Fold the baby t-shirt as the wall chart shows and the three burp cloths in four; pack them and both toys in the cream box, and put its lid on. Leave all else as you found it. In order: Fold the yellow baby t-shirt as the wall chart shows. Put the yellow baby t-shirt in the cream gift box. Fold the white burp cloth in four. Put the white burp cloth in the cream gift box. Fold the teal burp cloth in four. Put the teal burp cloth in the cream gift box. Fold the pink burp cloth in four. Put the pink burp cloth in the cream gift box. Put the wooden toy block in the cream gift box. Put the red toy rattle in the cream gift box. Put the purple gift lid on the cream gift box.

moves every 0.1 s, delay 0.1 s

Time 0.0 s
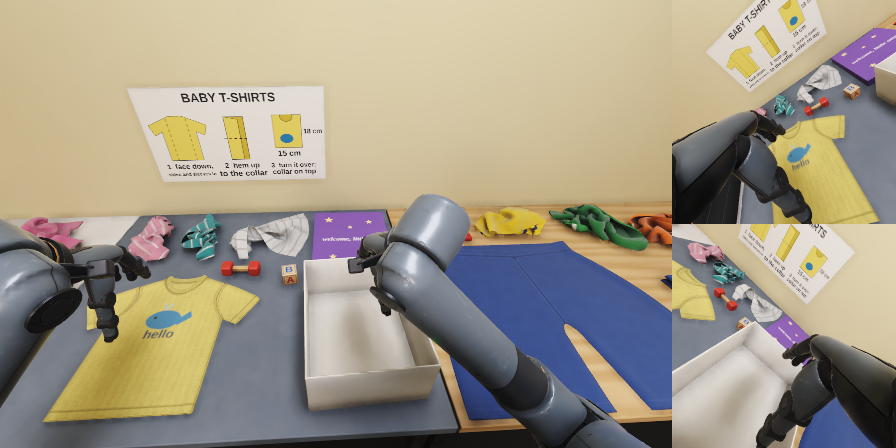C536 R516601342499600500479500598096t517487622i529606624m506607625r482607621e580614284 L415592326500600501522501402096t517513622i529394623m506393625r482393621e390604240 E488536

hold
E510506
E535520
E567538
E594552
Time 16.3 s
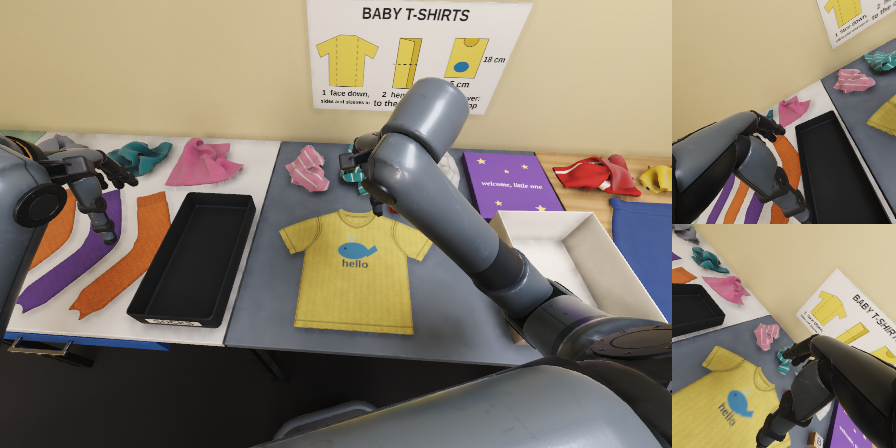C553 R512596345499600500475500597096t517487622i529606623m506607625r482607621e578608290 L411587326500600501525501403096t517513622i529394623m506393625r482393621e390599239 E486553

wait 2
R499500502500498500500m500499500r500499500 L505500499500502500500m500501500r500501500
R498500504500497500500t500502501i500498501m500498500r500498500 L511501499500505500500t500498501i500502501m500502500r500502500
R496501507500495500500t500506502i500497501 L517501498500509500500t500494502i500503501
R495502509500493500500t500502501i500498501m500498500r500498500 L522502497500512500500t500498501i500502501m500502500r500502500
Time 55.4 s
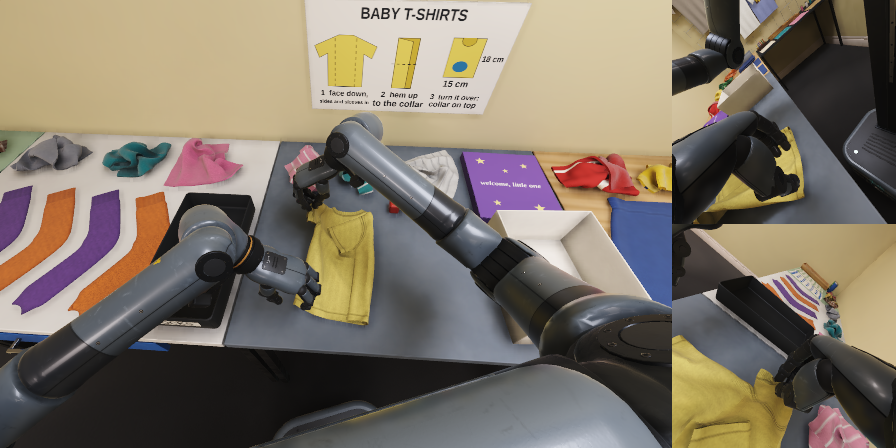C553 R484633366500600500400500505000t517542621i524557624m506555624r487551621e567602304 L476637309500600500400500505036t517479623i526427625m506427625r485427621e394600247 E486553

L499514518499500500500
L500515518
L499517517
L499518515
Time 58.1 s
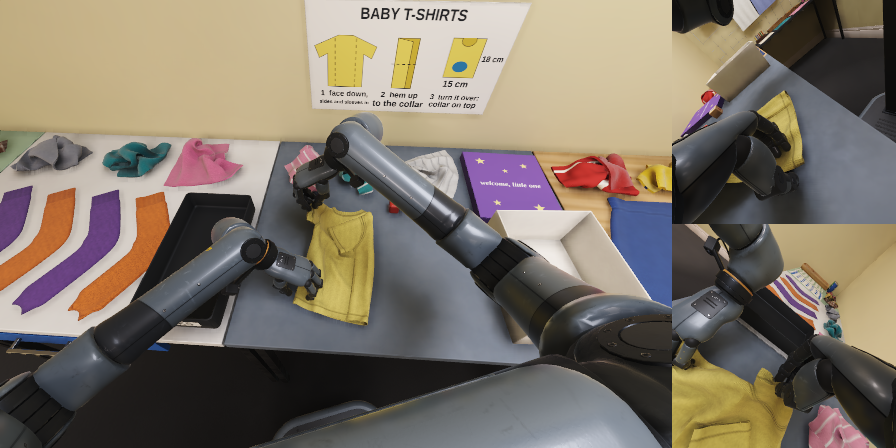C553 R484633366500600500400500505000t517542621i524557624m506555624r487551621e566602304 L475662324500600500400500505031t517476623i526429624m506428624r485430621e404605255 E486553

Lt501487497i499507498m500504499
Lt500501500i500500501m500500501r500501500
Lt501494499i500504499m500502500r500502500
Lt501488497i499508498m500504499r500503500
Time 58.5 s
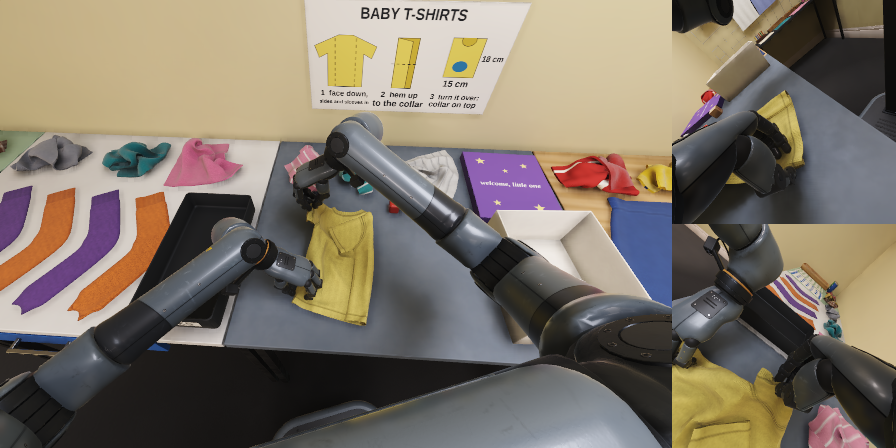C553 R484633367500600500400500505000t517542621i524557624m506555624r487551621e566601304 L475662324500600500400500505023t517471622i525432624m506431624r486432621e404605255 E486553

Lt502482495i499510498m500506499
L499502500t502479492i499513496m500507498r500503500
Lt501488495i499509498m500506499r500503500
L499502499t500497499i500505499m500503500r500503500
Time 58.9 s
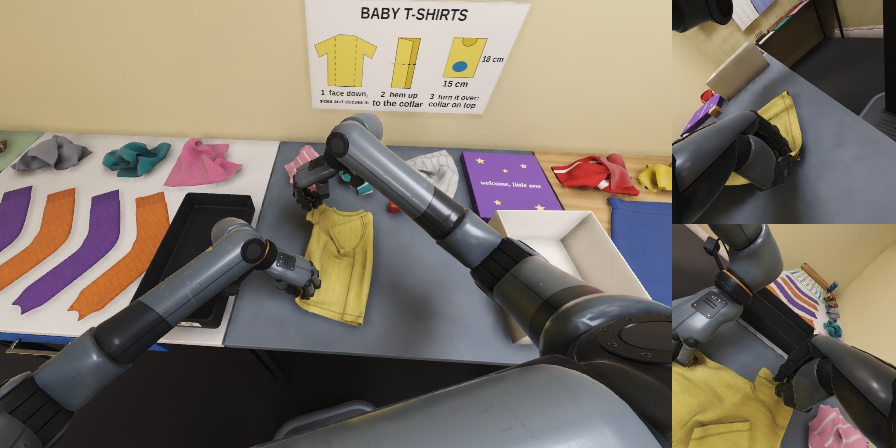C553 R484633366500600500400500505000t517542621i524557624m506555624r487551621e566601304 L475662324500600500400500505000t518455618i525440622m506437622r486436621e404605255 E486553

Lt500502501i500503500m500501501r500503500
Lt499504502i500501500r500503500
L499503500t499505503m500500501
R500500500 Lt499506503i500499501m500499501r500500499
Lt499509503i500497502m500499502r500497500
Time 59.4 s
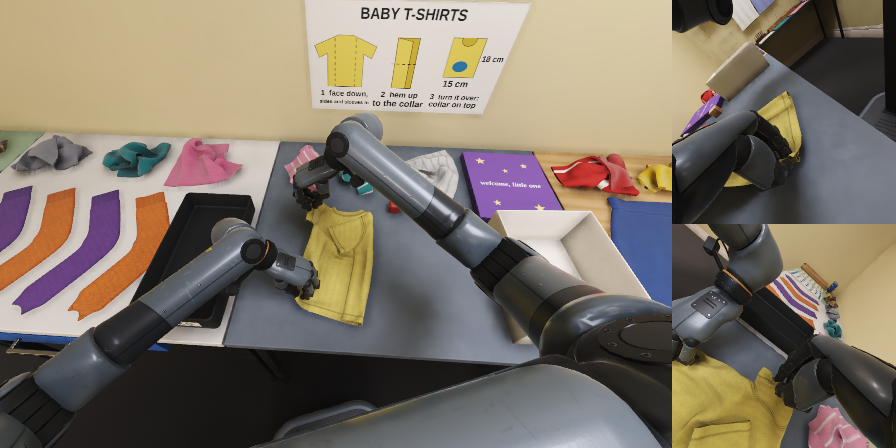C553 R484633367500600500400500505000t517542621i524557624m506555624r487551621e566601304 L475662324500600500400500505003t518459620i525441623m506439623r486441621e404605255 E486553

Lt500502501m500498501r500501500
Lt501492498i500501500m500501500
Lt502482494i500506498m500504499r500503500
L499503500t503479491i499510496m500506498
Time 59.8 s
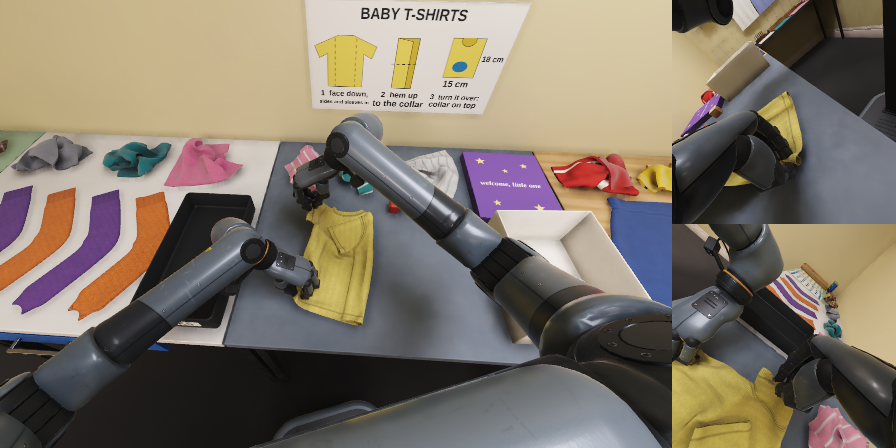C553 R484633367500600500400500505000t517542621i524557624m506555624r487551621e566601304 L475662324500600500400500505003t517460622i525441623m506439623r486441621e404605255 E486553

L499502500t502485494i499509497r500501500
Lt502483492i499510496m500505498r500501500
L499503500t503479489i499513495m500506498
Lt503478489i499515494r500501500
Lt504478489m500506498
Lr500501500
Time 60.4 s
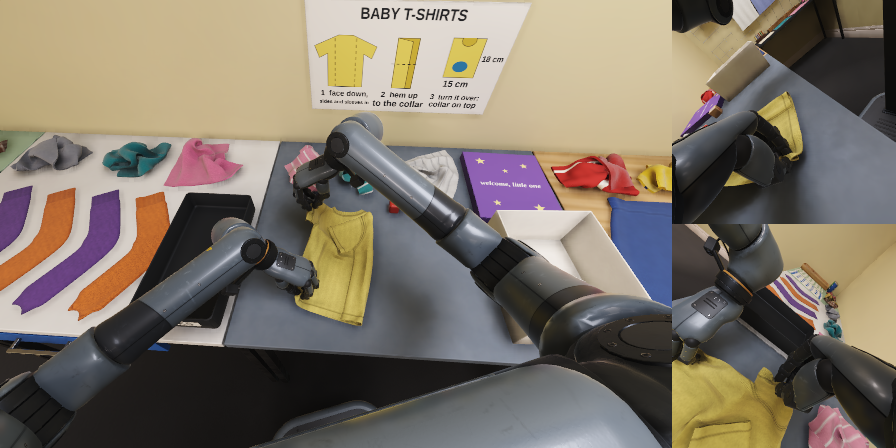C553 R484633367500600500400500505000t517542621i524557624m506556624r487551621e566601304 L475662324500600500400500505000t517455620i525441623m506442623r487443621e404605255 E486553

Lt504477489m500507498r500501500
L499502500i499516494
Lt504477488r500501500
Lm500508497r500501500
Li499517493r500501500
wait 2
R501500500 L499500498t504476488
R503500501 L499497496500500502500
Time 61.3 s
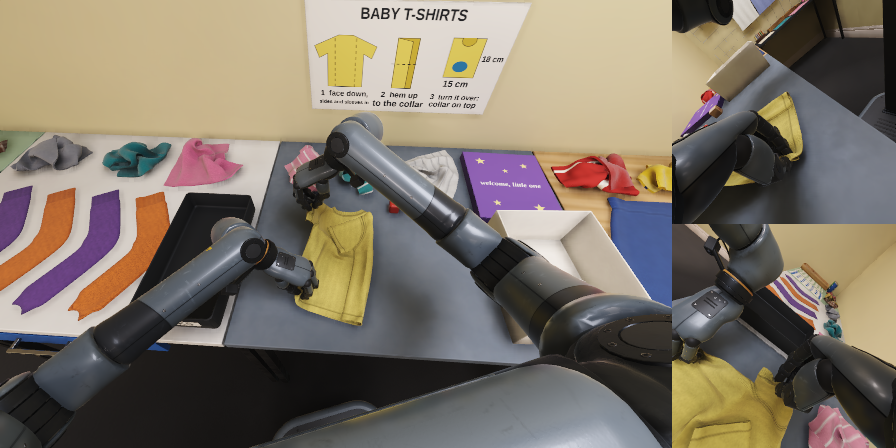C553 R484633366500600500400500505000t517542621i524557624m506556624r487551621e566601304 L475662324500600500400500505000t517455621i525441624m506442623r487445621e404605255 E486553

R505501501 L499492495500500503500r500501500
R506501500 L500487494500500504500t504476487i499518493m500509496
R508502500 L500486493501500504500
R510503500 L501487493501500505500
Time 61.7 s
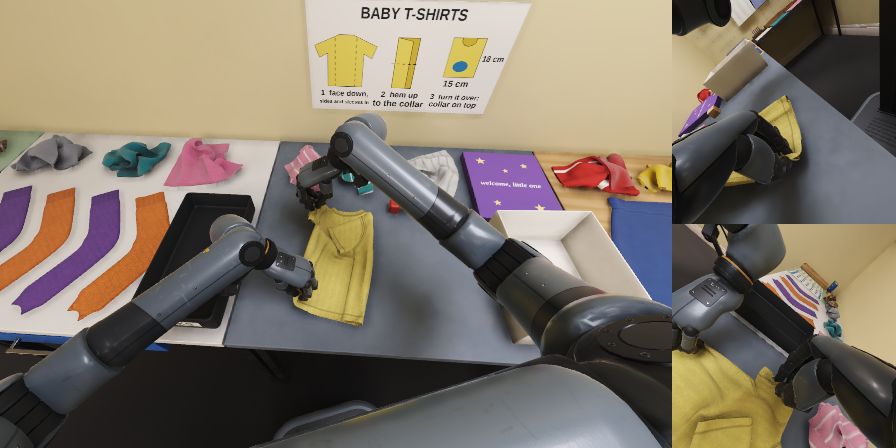C553 R486634367500600500400500505000t517542621i524557624m506556624r487551621e568602303 L475658322496600500400496505000t517455621i525441624m506442624r487446621e402604254 E486553

R512503500501500501500 L501491493500500505500
R512504500501501503500 L502495494500500505500
R514506500500501504500 L504498495500501506500
R515508500500501505500 L506498495500501506500
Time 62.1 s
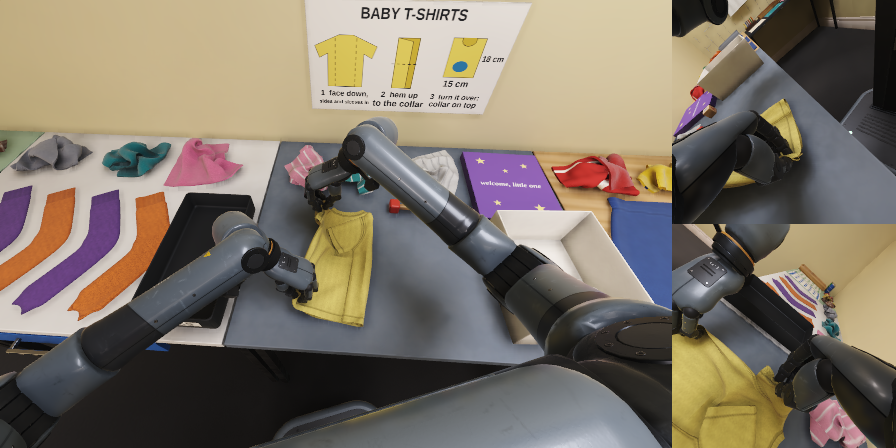C553 R491636367497600500400497506000t517543621i524557624m506556624r487551621e571603301 L475655319488599501401488505000t517455621i525441624m506442624r487446621e401603254 E486553

R516510500500501506500 L507497496501501506500
R516511500500501505500 L508498496501501506500
R515511500501501505500 L509499496500501505500
R515512499501501505500 L509500497500502505500
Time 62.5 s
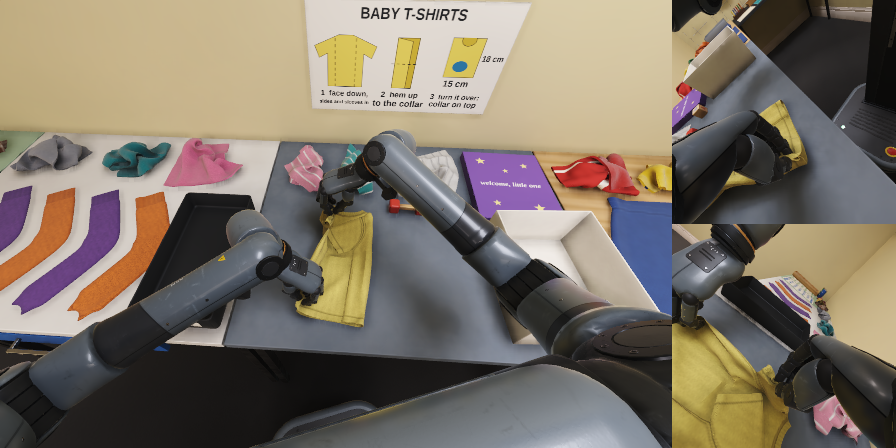C553 R497640367489599501401489507000t517543621i524557624m506556624r487551621e576605296 L478654317479598502402479506000t517455621i525441624m506442624r487446621e403602257 E486553

R514512500500501505500 L508500498500501505500
R513512500500501505500 L508500498500501505500
R512512500501502505500 L507501499501502505500
R512512499501502505500 L507503499501502505500
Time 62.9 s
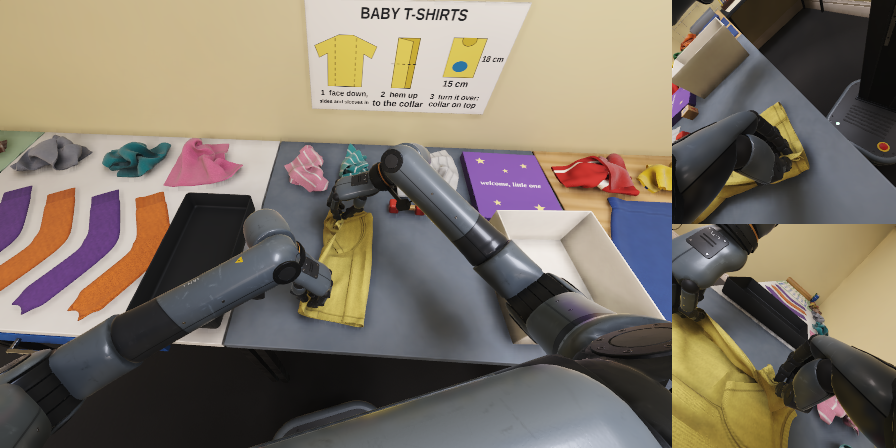C553 R503645367481598502402481509000t517543621i524557624m506556624r487551621e579607291 L481654317472596502404472508000t517455621i525441624m506442624r487446621e406602261 E486553

R512512499500501505500 L507504499501501505500
R511514499500501505500 L507505499501501505500
R510514500501501505500 L507506499501502505500
R510514500501502505500 L507506499500502505500
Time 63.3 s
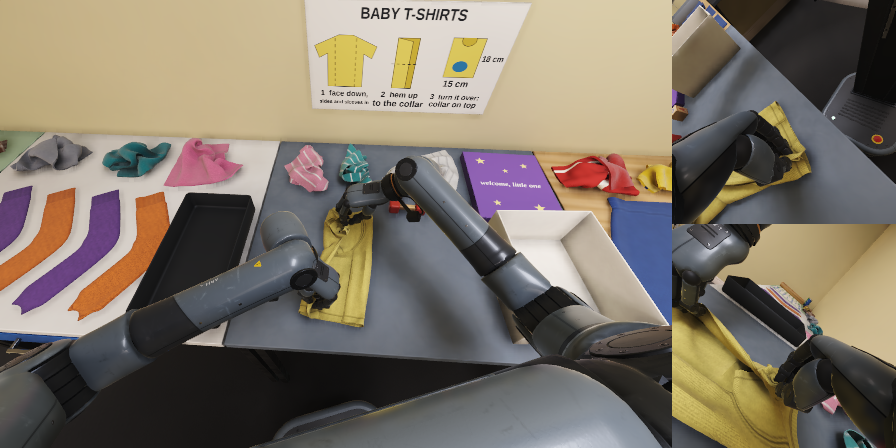C553 R508651367474596503404474511000t517543621i524557624m506556624r487551621e581609286 L484656316465593504407465510000t517455621i525441624m506442624r487446621e409603264 E486553

R509513500500502505500 L506506499500501504500
R508512499500501504500 L505506499501501504500
R505509500 L504505499501501503500
R503506500501501502500 L503503499
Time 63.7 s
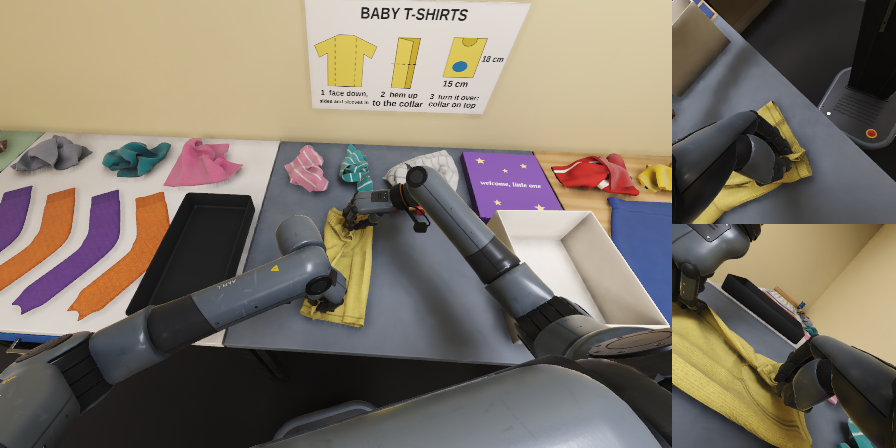C553 R511656367468595504406467512000t517543621i524557624m506556624r487551621e581611283 L486659316459591505410458511000t517455621i525441624m506442624r487446621e413603267 E486553

R502503500 L501501500500500501500
R501501499500500500500 L500500500
hold
hold
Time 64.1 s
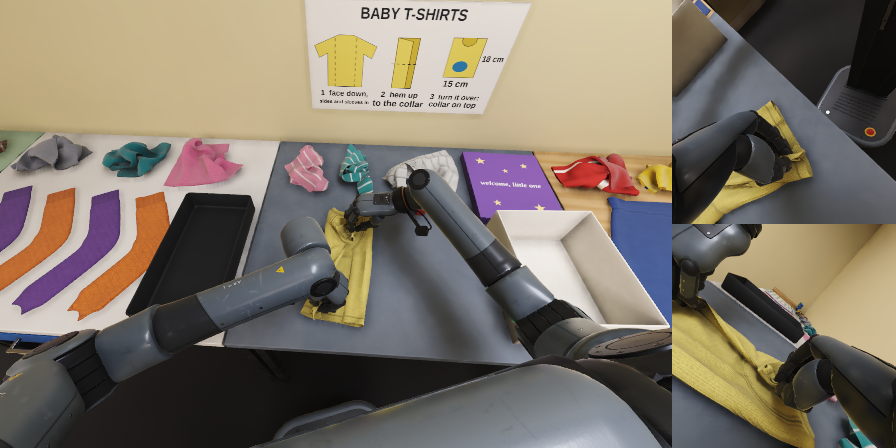C553 R512657367467594505407466513000t517543621i524557624m506556624r487551621e581611282 L487659316458590506410457512000t517455621i525441624m506442624r487446621e414603268 E486553

R497500499500500503500
R495501498501500507500 L500500500
R494502497501500508500
R495502497501500508500 L500500501
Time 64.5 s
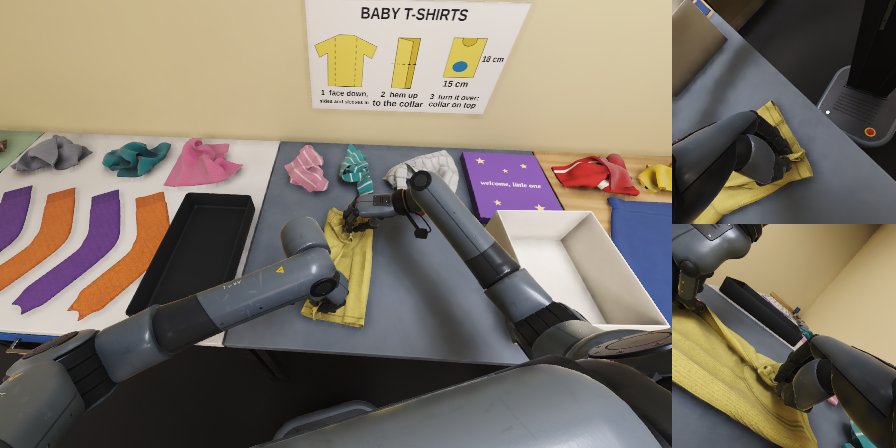C553 R510657366461592505409460512000t517543621i524557624m506556624r487551621e580612281 L487659316458590506410457512000t517455621i525441624m506442624r487446621e414603268 E486553

R495502497501500508500
R495502497501500507500 L500500501
R496501498501500505500
R498500499500500502500
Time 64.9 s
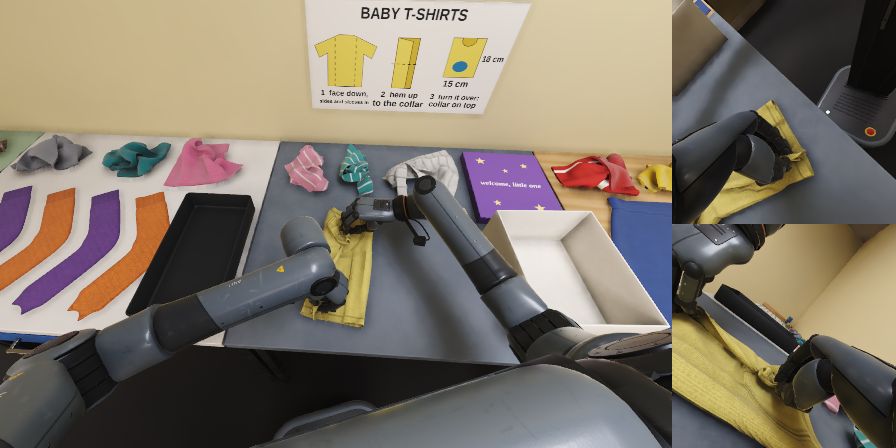C553 R508658365451587507414451512000t517543621i524557624m506556624r487551621e578614279 L487659317458590505410457512000t517455621i525441624m506442624r487446621e414603268 E486553

hold
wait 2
Rt502516493i499488495m500496498r500504500 Lt503486493i499512496m500505498r500497500
Rt501498500i500501499m500505500r499511500 Lt501505500i500500499m500496500r499491500
Rt500484502i501510500m500511500r499515501 Lt500518502i501492500m500491501
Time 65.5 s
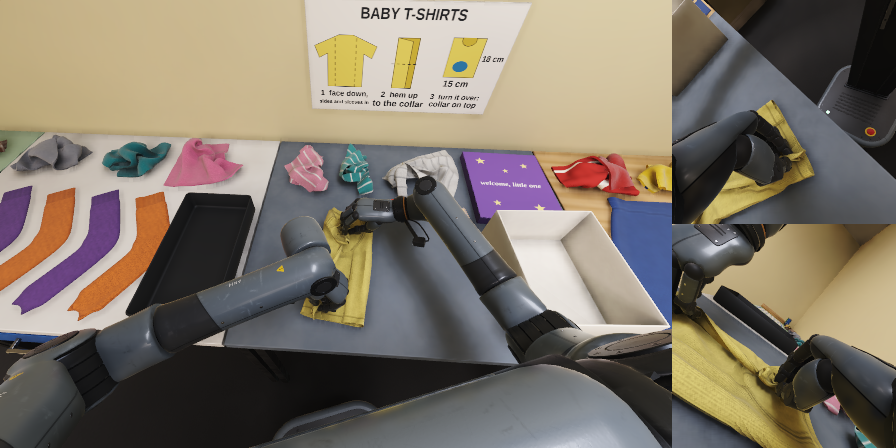C553 R507658365450587507414450512000t517543621i524557624m506556624r487552621e578614279 L487659317458590506410457512000t517455621i525441624m506442624r487445621e414603268 E486553

Rt500481502i501511500m500512500r499510499 Lt500520503i501490501m500490501r499491500
Rr499507500 Lr499493500
Rt499494501m500503501 Lt500506500m500498500
Lt500501500
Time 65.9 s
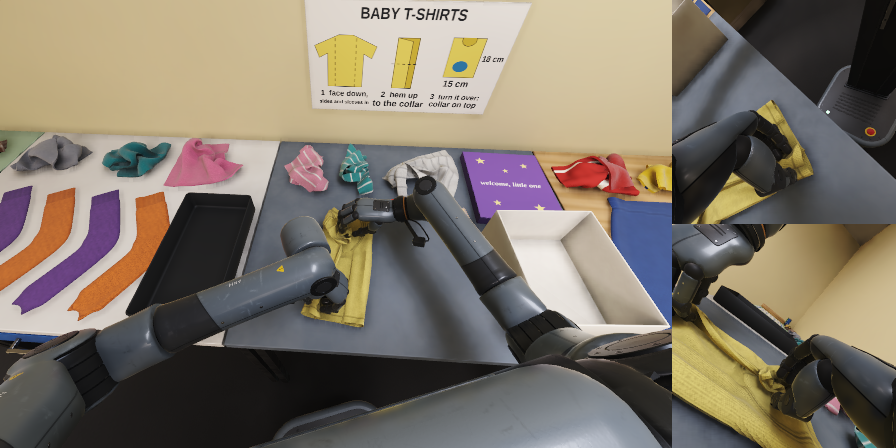C553 R507658365450587507414450512027t517525623i525568624m506568624r486567621e578614279 L487659317458590506410457512026t517474624i525432625m506432625r486433621e414603268 E486553

Rt500501500r500501500
Rt500501500
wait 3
R503500499r500501500 L502498500r500499500
R507500499t500498500i500501500m500501499r500502500 L505496500t500502500i500498500m500498500r500498500
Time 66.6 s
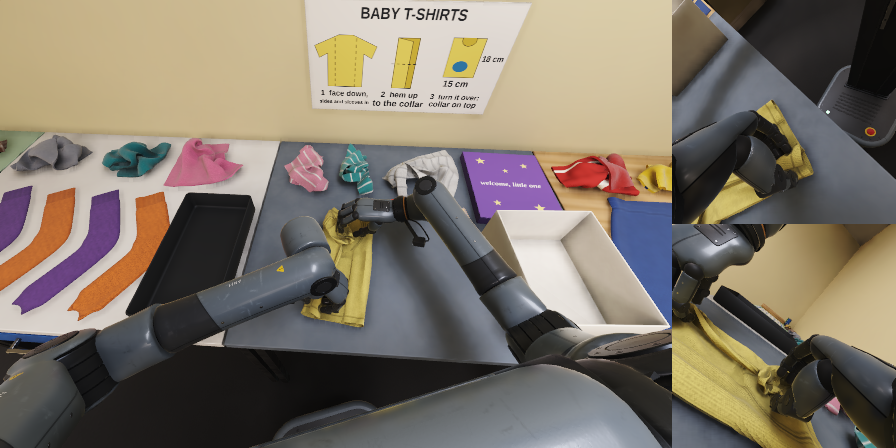C553 R508658365450587507414450512027t517525624i525569624m506569625r486568621e578614279 L487659317458590506410457512026t517475624i525432625m506432624r486432621e414603268 E486553

R512499499 L508493500
R516497499m500501500 L510491499500501499500
R518495499500499498500 L509487499499500495500
R519493498499499496500 L507484499499498491500
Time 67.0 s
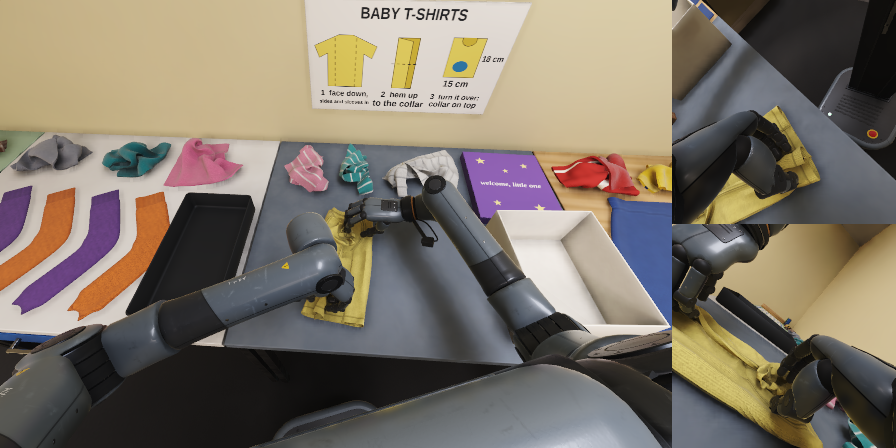C553 R513657364451587507414450512029t517524624i526569624m506570624r485570621e580614278 L490656316459591506410459512030t517476624i526430625m506430625r485430621e416603269 E486553

R518489499499500494500 L504483498499496489500
R517486499499501494500 L502482497499496489500
R515485498499501494500 L500482497499495491500
R515486497499502493500 L498484497499494493500
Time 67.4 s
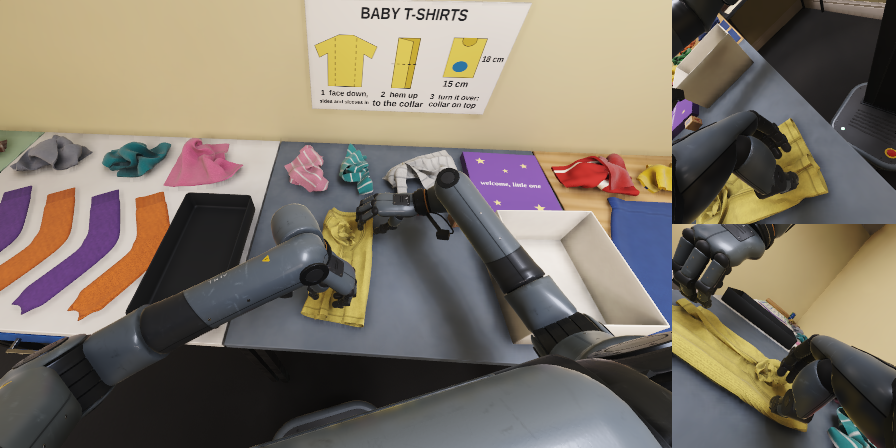C553 R521652364458591506410458512030t517523624i526569624m506570625r485570621e586611277 L493648315474596503404473508030t517476624i526430625m506430625r485430621e413603266 E486553

R513486496498503492500 L497485497500494494500
R512485495498504492500 L496485497500494494500
R511485493498504493500 L494485497500493494500
R511484491498504493500 L492486497500493494500
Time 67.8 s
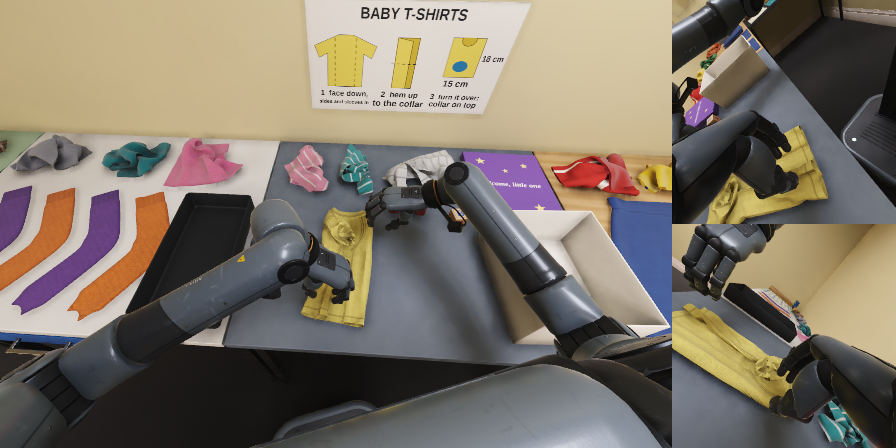C553 R527646362469595505407468518030t517523624i526569624m506570625r485570621e592608275 L492642314483599500401483499030t517476624i526430625m506430625r485430621e409604261 E486553

R511483490498504492500 L491486497500493494500
R510483489499504492500 L490487497500494495500
R509483487499504493500 L488487497500494495500
R508482486498503493500 L487488497500494494500
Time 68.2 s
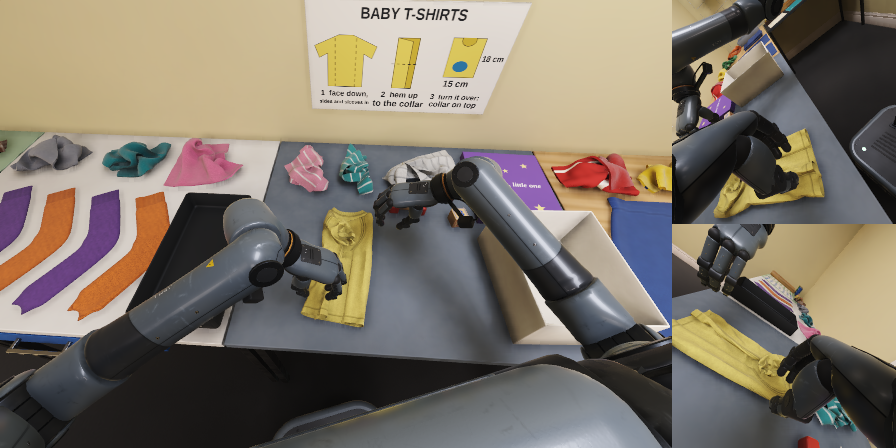C553 R532639358480598505405480524030t517523624i526569624m506570625r485570621e598605271 L488636313491600500401491489030t517476624i526430625m506430625r485430621e404605255 E486553

R506483487498503493500 L486490496500494495500
R504486488498503494500 L487491497500494496500
R503489491499502496500 L489493498500496497500
R502492494499501497500 L492496499500498498500
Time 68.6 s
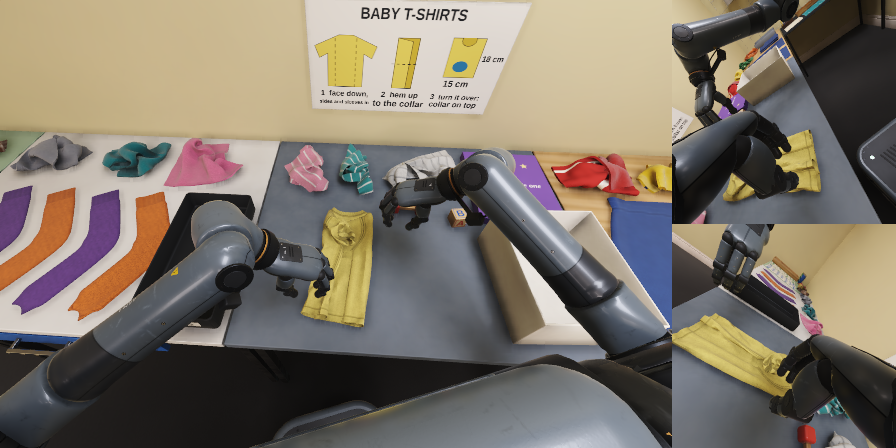C553 R535632352490599503405489529030t517523624i526569624m506570625r485570621e603601268 L483631311499600500402499480030t517476624i526430625m506430625r485430621e400605248 E486553

R501496497 L496498499500499499500
hold
R500500500500500500500 L500500500
hold
R499500500t500501500
